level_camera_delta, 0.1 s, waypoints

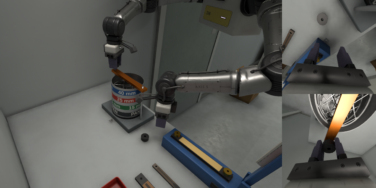R -104 353 761, 0 100 0, -32 0 -95, 33. L 114 484 530, 0 100 0, 25 0 97, 54. Base. Camera 593, 3 56 83, 100 -6 0

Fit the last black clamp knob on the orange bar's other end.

R500499501500500500468 L475516494500479500500 B500500500
